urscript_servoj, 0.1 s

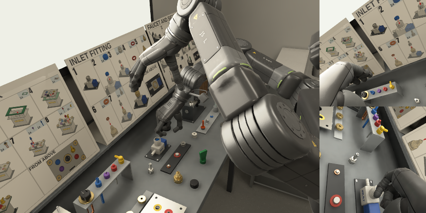R joints 116 42 -102 106 -92 53 -153, 515 -94 70, 1 0 -100, 76 65 0, 16, tips 17 25 107, 17 69 107, 6 43 74, -10 41 66, -22 39 60. L joints 138 21 -85 76 93 -98 56, 500 67 350, 0 0 -100, -100 0 0, 96, tips 15 12 123, 21 -106 124, 4 -106 125, -13 -107 122, -28 -104 102. Torso joints 226. Base. Camera 340 647 638, 23 -83 -51, -97 -23 -6
servoj([2.0212, 0.7397, -1.7813, 1.8497, -1.6008, 0.9322, -2.6773]) # right
rq_move(213) # right
set_thumb([0.017, 0.025, 0.107]) # right
set_index([0.017, 0.069, 0.107]) # right
set_middle([0.006, 0.043, 0.074]) # right
set_ring([-0.010, 0.041, 0.066]) # right
set_little([-0.022, 0.039, 0.060]) # right
servoj([2.4080, 0.3600, -1.4809, 1.3349, 1.6229, -1.7072, 0.9836]) # left
rq_move(0) # left
set_thumb([0.015, 0.012, 0.123]) # left
set_index([0.021, -0.106, 0.124]) # left
set_middle([0.004, -0.106, 0.125]) # left
set_ring([-0.013, -0.107, 0.122]) # left
set_little([-0.028, -0.104, 0.102]) # left
set_torso([0.226])
set_base([0.000, 0.000, 0.0000])

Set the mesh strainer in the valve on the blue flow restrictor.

servoj([2.0139, 0.8472, -1.7881, 1.9981, -1.6367, 0.9254, -2.6537]) # right
set_middle([0.006, 0.043, 0.073]) # right
set_ring([-0.010, 0.041, 0.065]) # right
set_little([-0.021, 0.039, 0.060]) # right
servoj([2.4070, 0.3596, -1.4816, 1.3327, 1.6222, -1.7064, 0.9817]) # left
